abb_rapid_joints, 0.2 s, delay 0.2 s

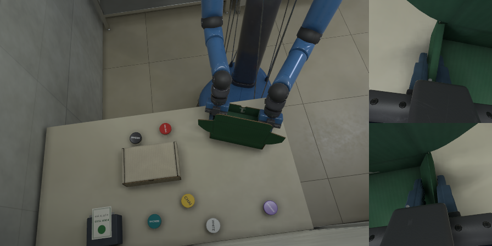R joints -19 -4 103 -11 -69 21, 515 -109 51, 54 -1 -84, -1 -100 0, 23. L joints -17 -4 100 -10 -65 18, 514 116 31, 53 0 -85, -1 -100 0, 13. Torso joints 724. Base. Camera 975 -56 1159, -37 -15 -92, -24 97 -7
T_ROB_R: MoveAbsJ [-18.8,-3.6,103.1,-11.1,-69.0,20.5], vmax, fine, tool0;
T_ROB_R: g_MoveTo 23.1;
T_ROB_L: MoveAbsJ [-17.4,-4.0,99.9,-9.8,-65.5,18.5], vmax, fine, tool0;
T_ROB_L: g_MoveTo 12.8;
Set_torso [724.1];
Set_base [0.0,0.0,0.0];

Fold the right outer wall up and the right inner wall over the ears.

T_ROB_R: MoveAbsJ [-17.8,-3.9,99.8,-10.5,-65.7,19.9], vmax, fine, tool0;
T_ROB_R: g_MoveTo 8.3;
T_ROB_L: MoveAbsJ [-17.3,-3.7,99.6,-9.6,-65.4,18.4], vmax, fine, tool0;
T_ROB_L: g_MoveTo 9.2;
